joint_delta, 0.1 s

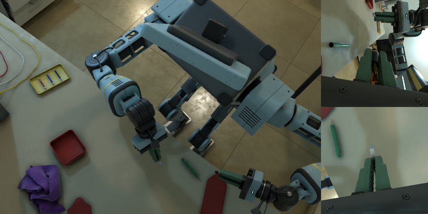R joints 118 9 -66 97 -98 81 2, 490 115 104, 7 52 -85, 99 -12 1, 5. L joints -45 66 76 130 -17 50 161, 368 319 126, 39 -91 -17, -31 -30 90, 12. Torso joints 248. Base. Camera 760 298 1142, -36 -27 -89, -72 68 8

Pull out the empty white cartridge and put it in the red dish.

R506552497507479525579495 L500500500500500500500489 B500500500
